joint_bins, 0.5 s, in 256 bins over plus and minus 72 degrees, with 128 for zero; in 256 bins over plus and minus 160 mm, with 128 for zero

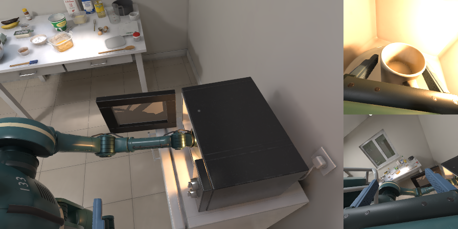R joints 80 38 -14 117 -57 67 20, 290 -83 1500, -3 100 -7, 96 0 -29, 110. L joints 33 16 -18 67 -12 -32 38, 718 297 962, 92 15 -35, 16 -99 0, 102. Torso joints 491. Camera 443 -178 1780, 9 61 -78, 98 -19 -4

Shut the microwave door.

128 128 128 128 128 128 128 255 106 133 131 164 127 113 128 236 128
